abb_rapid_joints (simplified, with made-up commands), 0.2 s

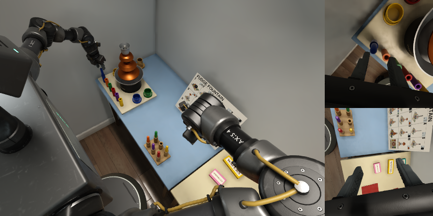R joints 123 29 -119 125 -57 -3 87, 505 -168 1226, 33 13 -94, 93 11 34, 68. L joints 71 66 -108 62 -46 4 -62, 470 675 930, 15 8 -99, 46 -89 -1, 37. Torso joints 922. Base. Camera 182 -312 1867, 37 41 -83, 78 -63 4
T_ROB_R: MoveAbsJ [123.2,28.5,-118.8,125.3,-57.4,-2.8,86.5], v10, fine, tool0;
T_ROB_R: g_MoveTo 67.7;
T_ROB_L: MoveAbsJ [70.8,66.1,-107.6,61.9,-46.3,3.8,-61.9], v10, fine, tool0;
T_ROB_L: g_MoveTo 37.1;
Set_torso [921.6];
Set_base [0.0,0.0,0.0];

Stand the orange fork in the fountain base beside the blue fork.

T_ROB_R: MoveAbsJ [123.2,28.6,-118.8,125.2,-57.4,-2.7,86.4], v10, fine, tool0;
T_ROB_L: MoveAbsJ [75.1,68.3,-109.8,75.1,-48.2,-2.2,-60.1], v300, fine, tool0;
